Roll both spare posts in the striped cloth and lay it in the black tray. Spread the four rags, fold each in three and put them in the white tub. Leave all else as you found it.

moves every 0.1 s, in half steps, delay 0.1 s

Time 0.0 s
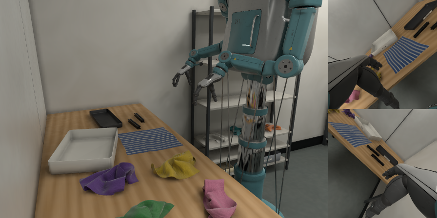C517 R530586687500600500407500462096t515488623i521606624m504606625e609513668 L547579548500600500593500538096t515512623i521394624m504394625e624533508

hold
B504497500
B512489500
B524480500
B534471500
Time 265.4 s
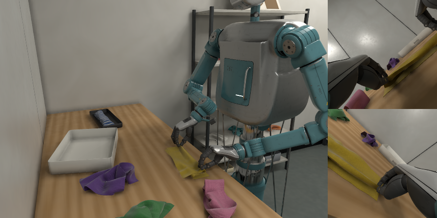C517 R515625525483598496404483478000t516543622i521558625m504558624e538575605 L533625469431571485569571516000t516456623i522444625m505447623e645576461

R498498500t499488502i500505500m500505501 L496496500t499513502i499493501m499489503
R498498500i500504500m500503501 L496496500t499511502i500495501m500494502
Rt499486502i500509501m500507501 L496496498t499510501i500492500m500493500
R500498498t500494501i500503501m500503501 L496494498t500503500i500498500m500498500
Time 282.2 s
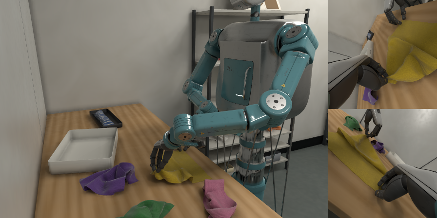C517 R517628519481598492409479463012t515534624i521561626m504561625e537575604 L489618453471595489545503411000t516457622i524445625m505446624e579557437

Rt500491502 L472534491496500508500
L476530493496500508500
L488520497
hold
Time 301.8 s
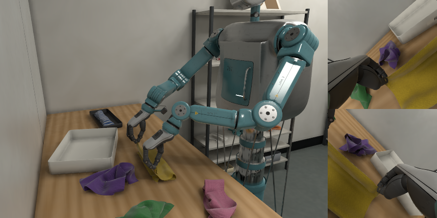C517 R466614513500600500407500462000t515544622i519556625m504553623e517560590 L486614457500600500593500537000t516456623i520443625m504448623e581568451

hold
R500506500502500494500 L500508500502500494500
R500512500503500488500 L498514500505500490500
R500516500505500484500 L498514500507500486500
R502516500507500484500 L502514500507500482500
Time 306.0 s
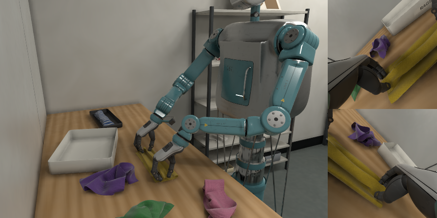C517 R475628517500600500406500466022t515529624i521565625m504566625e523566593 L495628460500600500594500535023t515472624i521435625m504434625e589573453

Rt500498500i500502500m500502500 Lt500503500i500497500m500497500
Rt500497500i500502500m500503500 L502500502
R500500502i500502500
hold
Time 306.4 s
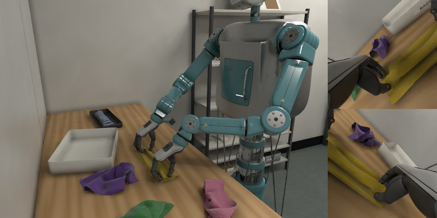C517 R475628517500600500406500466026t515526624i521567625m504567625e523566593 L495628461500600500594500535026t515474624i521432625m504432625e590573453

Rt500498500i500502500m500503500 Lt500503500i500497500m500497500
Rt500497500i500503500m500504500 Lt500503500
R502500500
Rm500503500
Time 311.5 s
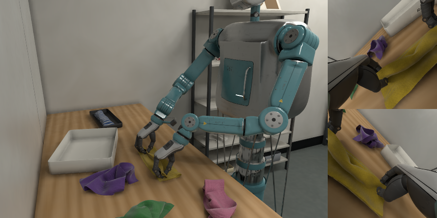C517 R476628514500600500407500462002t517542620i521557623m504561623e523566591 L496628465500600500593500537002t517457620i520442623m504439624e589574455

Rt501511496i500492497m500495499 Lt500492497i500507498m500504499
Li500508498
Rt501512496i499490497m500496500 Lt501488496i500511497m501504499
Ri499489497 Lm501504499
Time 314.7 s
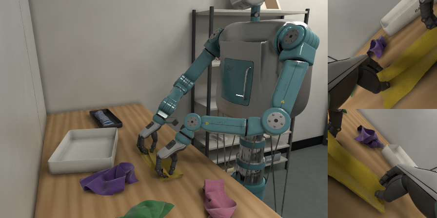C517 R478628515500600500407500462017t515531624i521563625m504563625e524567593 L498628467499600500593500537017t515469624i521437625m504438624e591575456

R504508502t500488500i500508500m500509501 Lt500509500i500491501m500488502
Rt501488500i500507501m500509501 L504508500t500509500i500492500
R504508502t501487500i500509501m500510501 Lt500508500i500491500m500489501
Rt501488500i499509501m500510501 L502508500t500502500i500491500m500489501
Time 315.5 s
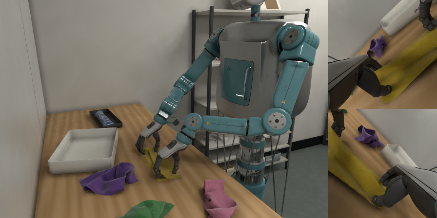C517 R479628515500600500407499462044t516517624i520576625m504577625e524567593 L499628467499600500593501537043t515479624i521421625m504422625e592575455

R502506502t500497500i500503500m500505501 L502506500t500506500i500496500m500492501
R502506500t500510501i500495501m500498501 L502506502t500507500i500495500m500491501
R502506500t501517500i500489500m499494501 Lt500503500i500498500
Rt501517499i500489499m500494500 L502506500t500503500i500496500m500492501
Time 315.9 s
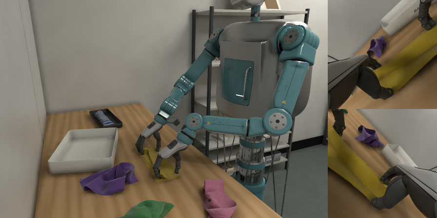C517 R479628515499600500407499462053t515513624i521581625m505581624e525567594 L499628467499600500593501537059t515488624i521414625m504415625e593575455

R504506502t500506499i500495499m500498500 L502506500i500498500m500494501
Rt499493501i500505501m500504501 L502506500t500501500i500499500m499496501
R504506502t499486501i500509501m500507501 Lt500498500
Ri501509501m500507501 Lt500493500i500504500m500501500
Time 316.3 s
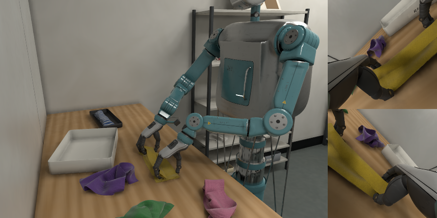C517 R479628515499600500407499462039t516522623i521575625m504577624e525567594 L500628467499600500593501537063t515490624i521412625m504412625e593575455

Rt500493500i501508500m500506501 Lt501489499i500508500m500504500
Ri501507500m500505501 Lt501488499i500509500m500505500
Rm499505501 Lt500493499m500505500
Lt500498500m500505500
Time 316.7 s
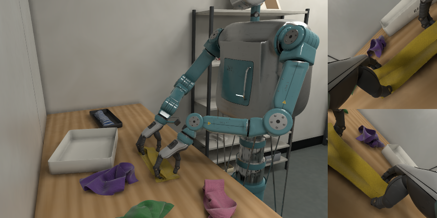C517 R480628515499600500407499462058t515511624i521584625m504582625e525568594 L500629467499600500593501537047t516479623i521419625m504414624e593575455

Ri500502500 Lm500504501
Lt500501501
Ri499500500m500503502 Lt500502501
Ri500499500 L500504502
Ri500499500 L498494502500504498500t500504500i500499500
Ri500498500 L496484500500506498500t500507500i500498500m500501500
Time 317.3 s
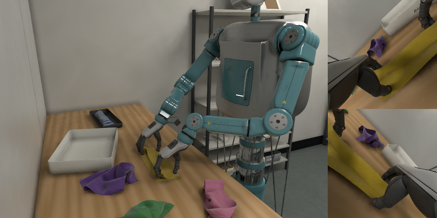C517 R480628515499600500407499462059t515510624i521586625m504583625e525568594 L500628467499600500593501537045t515479624i521421625m504418625e593575455

Ri500498500m500504501 L490480499502508498500t500509500i500497500m500499500
L484482501502512500500t500504500i500499500m500501500
L476490507500516500500
L473496513500520500500t500497500i500503500m500504500
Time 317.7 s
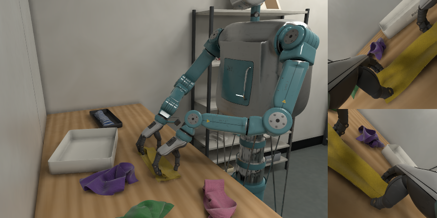C517 R480628515499600500407499462058t515510624i521584625m504583625e525568594 L499625467500600500594500533053t515486624i521419625m504418625e591574454

L473500515500520500500t500495500m500501500
L481502513500516500500t500499500i500501500
L490508509t500498500i500501500m500501500
Rm501505501 L496508502t500492499i500505499m500504499
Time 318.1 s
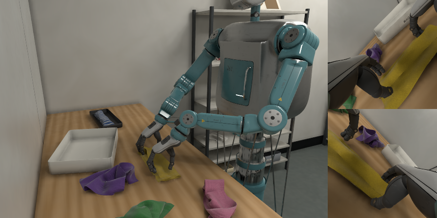C517 R480628515499600500407499462058t515510624i521584625m504583625e525568594 L493625470500600500598500519048t515484624i521421625m504421625e587572453

L498506500t500499500i500502500m500503500
Lt500496500i500503500
Lt500503501i500499501
Lt500499500i500503500m500503500
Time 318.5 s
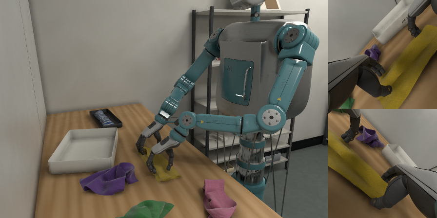C517 R480628516499600500407499462059t515510624i521584625m505584625e525568594 L493626470500600500598500518041t515480624i521425625m504423625e586572454

R500508500m500504501 Lt500498500i500502500m500501500
Lt500499500i500501500
Lt500498500i500501500m500501500
Rm499504501 Lt500493499i500504500m500503500
Rm499504502 Lt500497500i500503500
Lt500497500m500501500
Lt500490498i500507499m500504499
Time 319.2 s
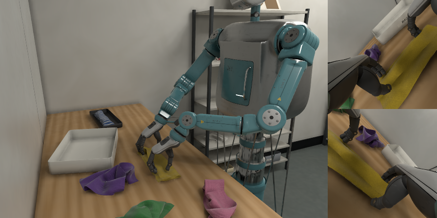C517 R480628515499600500407499462059t515510624i521584625m504584625e525568594 L493626470500600500598500518032t516475624i521429625m504427625e587572454

Rm500504501 Lt500499500i500503500m500503500
Lt500500501i500503500m500504500
Lt500504501i500498501m500499501
Lt500495499i500503499m500501500
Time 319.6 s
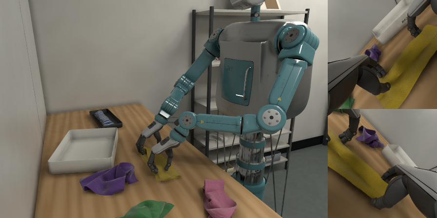C517 R480628515499600500407499462058t515510624i521584625m504583625e525568594 L493626470500600500598500518026t515473624i521433625m504431625e587572454

Lt500497500i500503500m500503500
Li500504500m500505500
Lm500505500
Lt500497500m500501500
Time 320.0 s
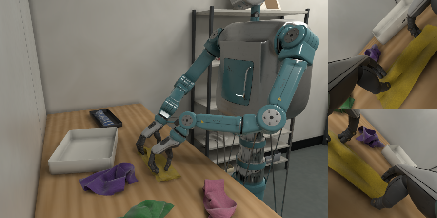C517 R480628515499600500407499462058t515510624i521584625m504583625e525568594 L493626470500600500598500518021t515470624i521435625m504434625e587572454

Lt500501500m500501500
Lt500499500i500502500m500502500
Lt500492498i500506499m500504499
Lt500497500i500503500m500503500
Lt500495499i500503499m500501500
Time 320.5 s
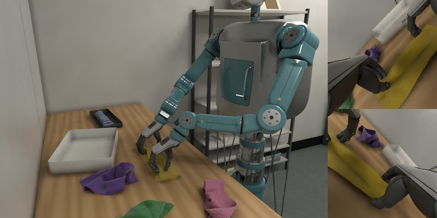C517 R480628515499600500407499462058t515510624i521584625m504583625e525568594 L493626470500600500598500518016t515468624i521438625m504437625e587572454

Lt500503501i500499501
Lt500498500i500502500m500504500
Lt500497499i500502499m500502499
Lt500501500i500501500m499500500
Lt500501500m499500500
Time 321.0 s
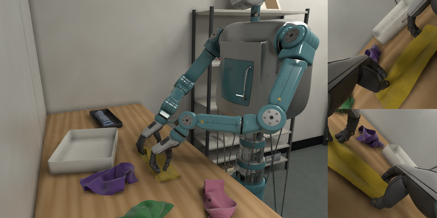C517 R480628515499600500407499462058t515510624i521584625m504583625e525568594 L493626470500600500598500518009t516465624i521442625m504440625e587572454

Lt500493498i500504499m500503499
Lt501483495i499511496m501506498
Lt500503501i500499501m500499501
Lt500506502i500496501m500498501
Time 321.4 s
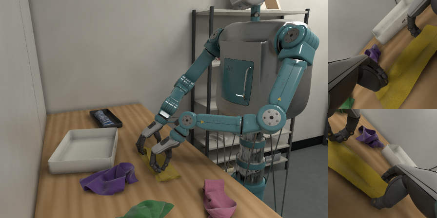C517 R480628515499600500407499462058t515510624i521584625m504583625e525568594 L493626470500600500598500518000t516457621i520446623m504444623e587572454

Lt501499500i500502500m500500501
Lt500503501i500499500m500499500
Lt500497499i500503499m500501499
Lt499501501i501500501m500502500
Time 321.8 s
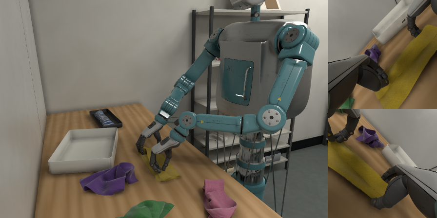C517 R480628515499600500407499462058t515510624i521584625m504583625e525568594 L493626470500600500598500518003t516461623i521444624m504442625e587572454

Rm500504500 Lt499498501i500502501m500504501
Li500502501
Lt500497500i500505500m500504500
Rm500504501 Lt500496500i500505500m500505500
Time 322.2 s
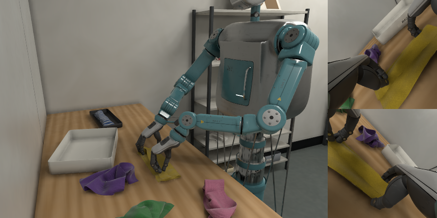C517 R480628515499600500407499462059t515510624i521584625m504584625e525568594 L493626470500600500598500518000t515460624i521446626m504445626e587572454

Lt500495500i500505499m500505500
Ri500499500 Li500506498m500505500
Rm500504502 Lt500494500m500505500
Lt501494498i500504499m500502499
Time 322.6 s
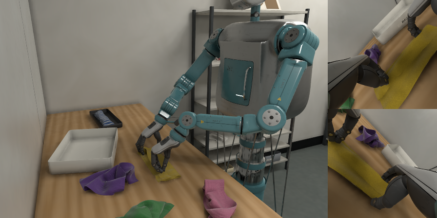C517 R480628515499600500407499462059t515510624i521584625m504584625e525568594 L493626470500600500598500518000t515459625i522449626m504450626e587572454

Lt502485494i498510496m500505497
Lt503473489i497518492m501510495
Lt503470487i497521490m501511495
Lm501510495
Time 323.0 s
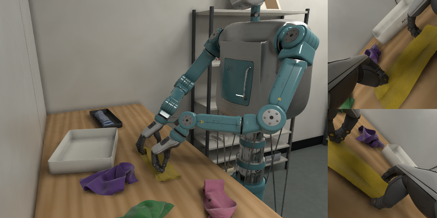C517 R480628515499600500407499462058t515510624i521583625m504583625e525568594 L493626470500600500598500518000t514456625i522450626m505452625e587572454

L498502500
Lt501502500i499500500m499497500
Lt502483494i498513495m499506497
Lt503473489i497520491m500510495
Lt504471487i497521490m501511494
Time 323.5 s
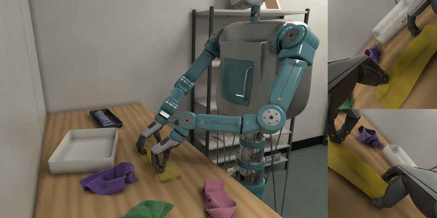C517 R480628515499600500407499462058t515510624i521583625m504583625e525568594 L493626470500600500598500518000t515456625i522449626m505451626e586572454

Lt504472487
hold
Lm503508496
hold
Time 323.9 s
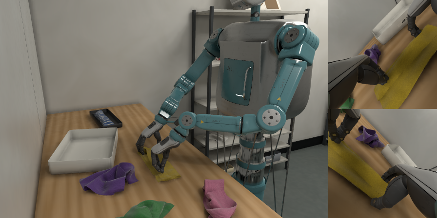C517 R480628515499600500407499462058t515510624i521583625m504583625e525568594 L493626470500600500598500518000t513453624i521451625m502454625e586572454

Lt505474488m502509495
Li497521490
hold
hold
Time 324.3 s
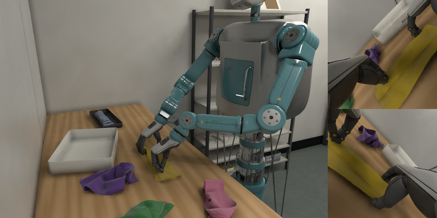C517 R480628515499600500407499462058t515510624i521583625m504583625e525568594 L493626470500600500598500518000t515454625i522449626m506454625e586572454

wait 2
Lt501503500i499499500m500496500
Lt501505499i500498500m499495500
Lt501495497i499506498m500501499
Lt502484495i498514495m500507498
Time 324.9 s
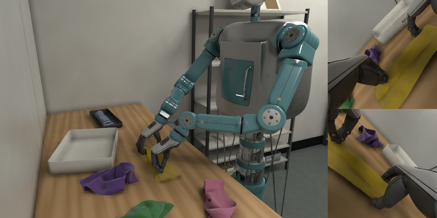C517 R480628515499600500407499462058t515510624i521583625m504583625e525568594 L493626470500600500598500518000t514455624i522448626m504451625e586572454

Lt503475491i497521491m501510496
Lt504473489i496521490m502510495
Lt505474488
hold
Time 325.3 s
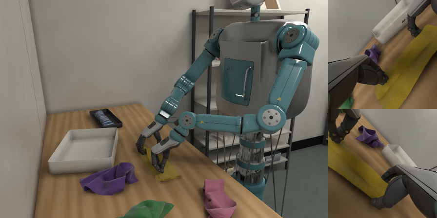C517 R480628515499600500407499462058t515510624i521583625m504583625e525568594 L493626470500600500598500518000t512452624i521451625m502453625e586572454

hold
Lt502503500i500499500m501498500
Lt501506500i500497501m501496500
Lt503488495i499510496m502505498
Lt504478491i497519492m502509496
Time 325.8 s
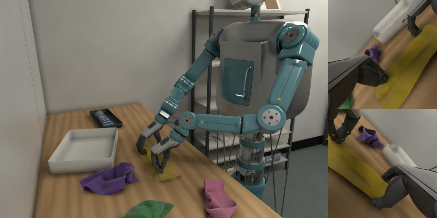C517 R480628515499600500407499462058t515510624i521583625m504583625e525568594 L493626470500600500598500518000t513454623i522449626m503451625e586572454

Lt504474489i496520490m502511495
hold
Li497517491
Rm499504501
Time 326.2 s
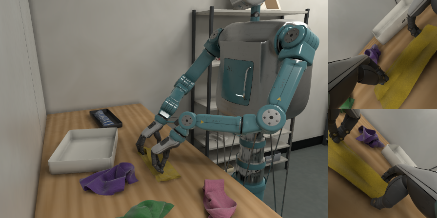C517 R480628515499600500407499462058t515510624i521583625m504583625e525568594 L493626470500600500598500518000t512451623i521453625m502452626e586572454

hold
Rm499504502
hold
hold
hold
Rm500505501
hold
hold
hold
Rm500505501
hold
hold
hold
Rm501505500
hold
hold
Rm500504501
hold
Rm500503501
hold
hold
Rm499502502
hold
hold
hold
hold
hold
hold
hold
Rm500502501
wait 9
Rm500502500
hold
hold
hold
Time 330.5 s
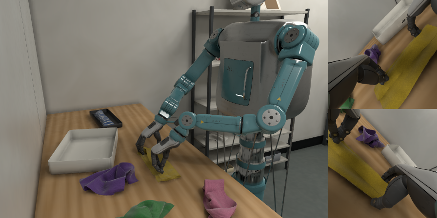C517 R480628515499600500407499462058t515510624i521584625m504584626e525568594 L493626470500600500598500518000t513450623i522453624m502453625e586572454

hold
Rm500501501
hold
hold
Ri500501500
hold
hold
Rm500501502
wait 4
Rm499501501
hold
hold
hold
Ri500499500m500501500
hold
hold
hold
Rm500501501
L500498496500498500500t505480491i497514493m503508495
L499492490500494500500t504494497i498504498m502501498
L501488486500490500500t503504500i499498500m501498499
L501490484500486500500t502510501i500490501m500491501
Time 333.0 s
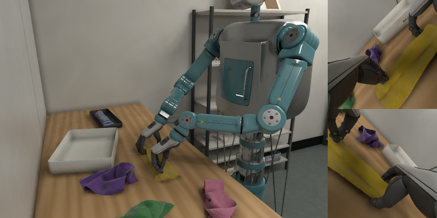C517 R480628515499600500407499462058t515510624i521583625m504583625e525567594 L493625469500600500598500520000t513450623i522452625m504451626e587572454

L503496480500484500500t502511502i500494501m500495500
L503500478500484500500t501517502i501488502m500491501
L503506478500484500500t501514502i501494501m500495500
L503510482500486500500t501513501i500492500m500492500
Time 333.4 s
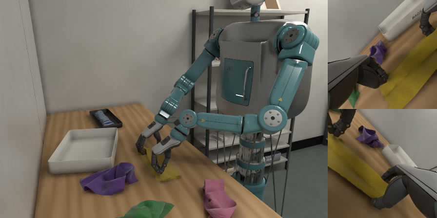C517 R480628515499600500407499462058t515510624i521583625m504583625e525567594 L493624465500600500595500530000t514457623i522445626m504445626e587572454

L501514488500488500500t500511500i499491499m500490500
L502518494
L500518498t501505501i499495500m501495500
L500518500
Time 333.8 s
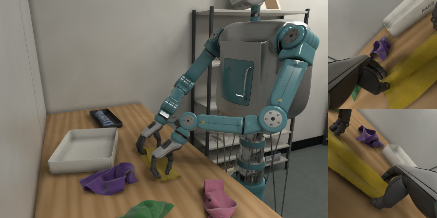C517 R480628515499600500407499462058t515510624i521583625m504583625e525567594 L494627463500600500593500538023t514472624i522434625m503434626e588573455

L500512502t501503500i500498500m500498500
L502508502e500498496
L504508502t501504500i500496500m500496500
L506506502t502506501
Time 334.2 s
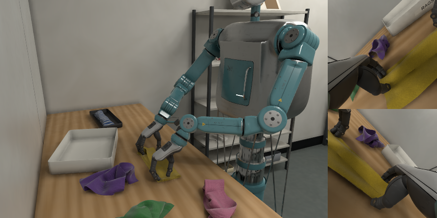C517 R480628515499600500407499462058t515510624i521583625m504584625e525567594 L494628463500600500593500538027t514474624i521432625m504431626e588573455

L506506504t502508501i500496500m500496500
L506506504t502509501i500497500
L508506504t502510500i500496500m500496500
Lt502510500
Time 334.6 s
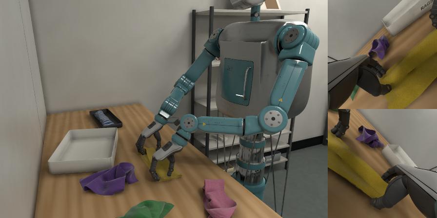C517 R480628515499600500407499462058t515510624i521583625m504584625e525567594 L494628463500600500593500538034t515476624i521428626m504428626e588573455

L508508502t501510500i500496500m500496500
Lt501509500
L508506502t500510500i500496500m500496500
L508506504
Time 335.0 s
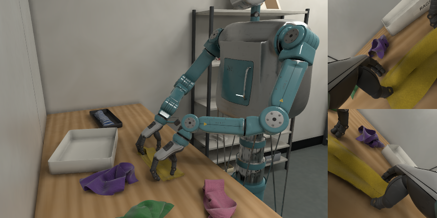C517 R480628515499600500407499462058t515510624i521583625m504584625e525567594 L496628463500600500593500538047t516485624i521423626m504423626e589573455

Lt500508500i500496500m500496500
L506506502
L508506502t500506500i500496500m500495500
L508506502t499505500i500497500
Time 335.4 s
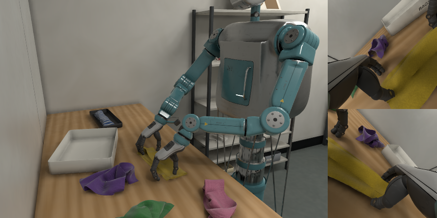C517 R480628515499600500407499462058t515510624i521583625m504584625e525567594 L496628464500600500593500538057t516492624i521420626m504420626e590574455

L506506502t499506500i500495500m500496500
L506506502i500497500
L506506502t499504500
Lt499502500
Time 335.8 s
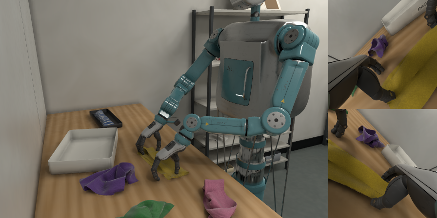C517 R480628515499600500407499462058t515510624i521583625m504584625e525567594 L497628464500600500593500538066t516496624i521415626m504415626e591574454

Lt499501500
Lt498500501
Lt498499501
Lt498499500
Lt498498500
hold
Lt498497500
R502506502m499500501 L502504500t499498500
R502496502502496498500 L502496500500504500500i500501500m500501500
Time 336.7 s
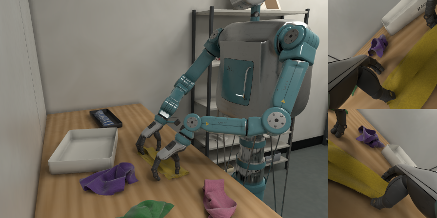C517 R480628515499600500407499462058t515510624i521583625m504584625e525567594 L498628465500600500592500538066t515495625i521414626m504414626e591574454

R502484502502490498500t500501500 L502484500500510500500t500494500i500504500m500503499
R500474500500486498500i500499500m500498500 L502474500498512500500t500497500i500501500m500501500
R498470498500484498500m501499499 L502470502498512502500t500496500i500503500m500502500
R498476496500480500500t500505500i500497500m501498499 L502478502500516500500t500499500i500499500m500500501
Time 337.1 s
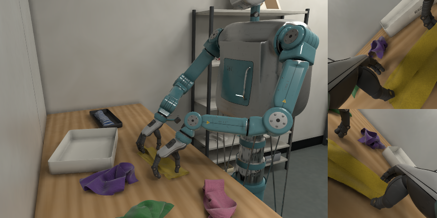C517 R480625516500600500410500457058t515511624i521583625m503583626e523566596 L498626465500600500594500533060t515491625i521417626m504416625e592574452

R500486498500476500500t500502500i500498500m500498499 L502486502500518500500t500498500i500502500m500501500
R500492498500470500500t500503500i500498500m500498500 L502492502500522500500t500493500i500505500m500503500
R498492498500466500500t500501500 L502494504500526500500t500501500i499500500m500501500
R498494498498462498500t500503500i500498500 L502494504500528500500t500496500i500503500m500503500
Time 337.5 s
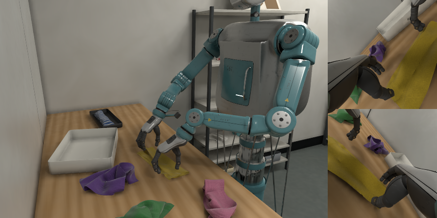C517 R480622515500600501419500442052t515513624i521581625m504581625e520563599 L499622465500600500598500521056t515489625i521418626m504417626e593572449

R498496498500462498500t499500500i500499500e475472515 L502494504502530500500t500501500i500499500m500501500
R498496498500462500500t500504500i500497500m500498500 L504496504502530500500t500499500
R498496498500460500500t500501500i500499500 L504496504500530500500t500499500i500501500m500501500
R498496498500460500500t500504500i500497500 L504496506500530500500
